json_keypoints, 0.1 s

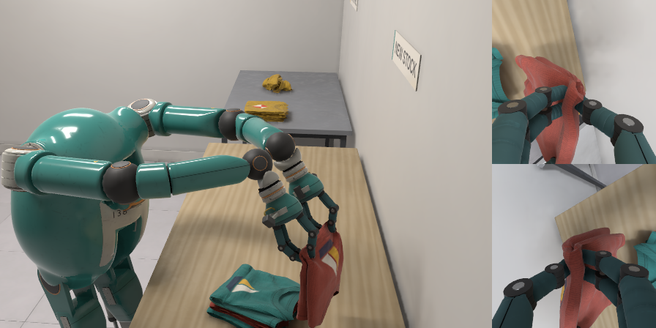R 719 -55 272, 59 -3 -81, -81 -7 -58, 4, tips 0 -8 145, 12 13 146, -12 13 146. L 723 69 278, 59 0 -80, 80 5 59, 4, tips 0 7 144, 12 -14 146, -12 -15 146. Base. Camera 1112 -1060 945, -45 81 -39, 87 49 1
{"right": {"points": [649.0, -51.7, 369.6, 728.9, -54.0, 279.3, 709.7, -55.7, 265.5], "thumb": [0.0, -7.9, 144.8], "index": [11.5, 12.7, 145.8], "middle": [-11.5, 13.0, 145.9]}, "left": {"points": [651.6, 69.2, 374.2, 732.4, 69.3, 284.7, 713.4, 68.0, 270.7], "thumb": [0.0, 6.5, 144.4], "index": [11.5, -14.0, 146.0], "middle": [-11.5, -14.5, 146.5]}, "base": [0.0, 0.0, 0.000]}

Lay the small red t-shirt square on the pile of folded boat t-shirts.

{"right": {"points": [647.0, -52.4, 343.5, 728.1, -55.2, 254.5, 711.8, -56.5, 242.1], "thumb": [0.0, 11.8, 133.4], "index": [11.5, -4.1, 138.7], "middle": [-11.5, -3.3, 139.2]}, "left": {"points": [649.4, 70.2, 347.1, 731.0, 70.6, 258.6, 715.3, 69.7, 246.3], "thumb": [0.0, -12.3, 133.5], "index": [11.5, 2.3, 139.2], "middle": [-11.5, 3.2, 139.2]}}
